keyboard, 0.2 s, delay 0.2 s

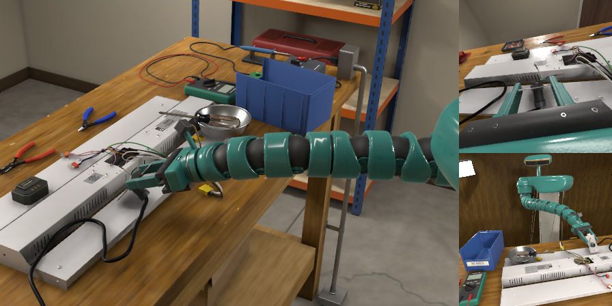R -166 722 1170, -88 38 27, 30 0 96, 54. Camera 808, 2 49 87, 100 -3 0

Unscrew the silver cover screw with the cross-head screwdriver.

> f1 s1 z14
